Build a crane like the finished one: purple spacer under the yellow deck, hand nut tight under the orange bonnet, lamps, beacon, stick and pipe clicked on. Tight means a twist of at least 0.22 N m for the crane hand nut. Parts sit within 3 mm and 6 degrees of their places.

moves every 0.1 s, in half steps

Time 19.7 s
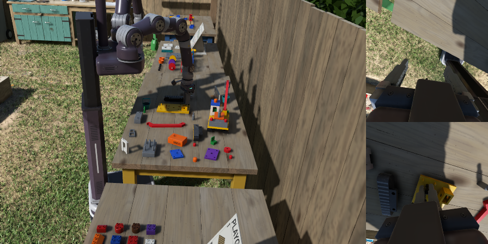C528 R516712720500600500544500410012e497590703 L429656829500600500526500404094e423540792

hold
hold
hold
R499504499
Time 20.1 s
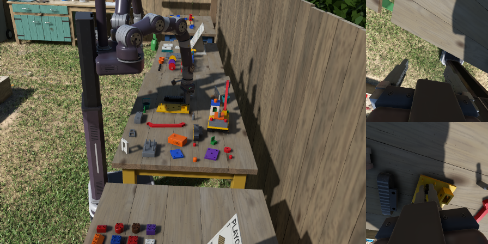C528 R516712720500600500544500410012e497590703 L429656828500600500526500404094e423540792

R499508499
hold
R497500497501500499510
R497498497500500500508
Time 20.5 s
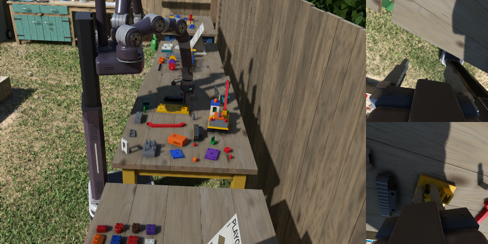C528 R516713720501600500544500410022e497591703 L429656828500600500526500404094e423540792

hold
hold
R500498497
R500488497
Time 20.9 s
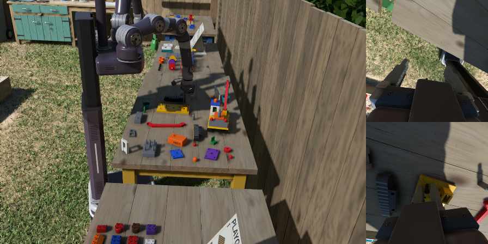C528 R516713720500600500544500410020e497591703 L429656828500600500526500404094e423540792

R499478499
R497468497
R497464497
R499466499
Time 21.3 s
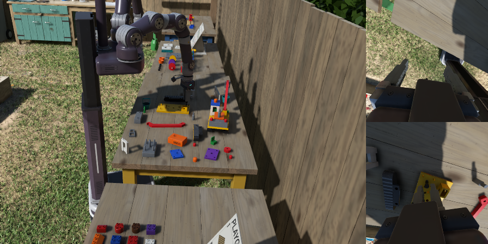C528 R516706720500600500544500410020e496585702 L429656828500600500526500404094e423540792

R499472499
R500484497
R500494497
hold
R499498499
hold
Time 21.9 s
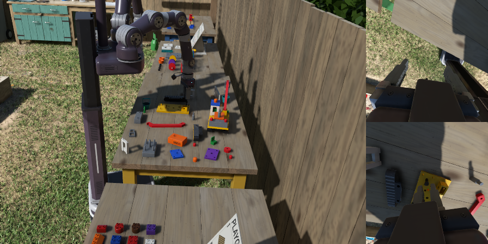C528 R516703720500600500544500410020e496581702 L429656828500600500526500404094e423540792

hold
R503490477501496499514
R511480454501492499500
R518480428500486500500
